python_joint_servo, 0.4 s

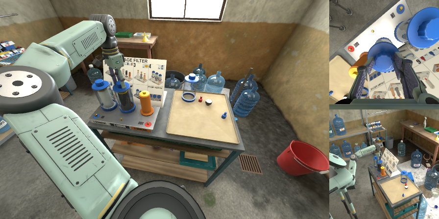R joints -52 118 93 69 63 97 -144, 799 152 222, 0 0 -100, 81 59 0, 51. Torso joints 585. Camera 237 -10 558, 70 -9 -70, -12 -99 0
arm.servo_j([-0.910, 2.052, 1.623, 1.208, 1.106, 1.691, -2.517])
arm.gripper.move(0.051)
torso.move(0.585)

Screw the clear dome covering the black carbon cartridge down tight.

arm.servo_j([-0.910, 2.058, 1.632, 1.202, 1.090, 1.687, -2.612])
arm.gripper.move(0.037)
